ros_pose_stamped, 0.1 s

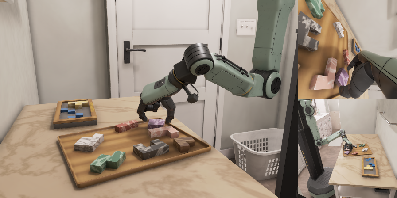R 474 106 42, -2 -48 -87, 100 -8 2, 40, tips 19 15 148, 19 96 150, 8 53 90, -13 48 80. Base. Camera 455 892 316, 5 -97 -25, -100 -5 -1
pose: {position: {x: 0.4743, y: 0.1057, z: 0.0423}, orientation: {x: 0.715, y: 0.653, z: -0.178, w: 0.177}}
gripper: {position: 0.0398}
thumb: {thumb_x: 0.0189, thumb_y: 0.0155, thumb_z: 0.1485}
index: {index_x: 0.0191, index_y: 0.0961, index_z: 0.1496}
middle: {middle_x: 0.0079, middle_y: 0.0526, middle_z: 0.0896}
ring: {ring_x: -0.0131, ring_y: 0.0481, ring_z: 0.0797}
base: {forward: 0.0000, left: 0.0000, turn_left: 0.000}

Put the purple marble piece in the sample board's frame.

pose: {position: {x: 0.4744, y: 0.1058, z: 0.0322}, orientation: {x: 0.712, y: 0.656, z: -0.177, w: 0.177}}
gripper: {position: 0.0343}
thumb: {thumb_x: 0.0189, thumb_y: 0.0205, thumb_z: 0.1485}
index: {index_x: 0.0191, index_y: 0.0911, index_z: 0.1496}
middle: {middle_x: 0.0080, middle_y: 0.0526, middle_z: 0.0892}
ring: {ring_x: -0.0130, ring_y: 0.0480, ring_z: 0.0791}
base: {forward: 0.0002, left: 0.0000, turn_left: 0.000}
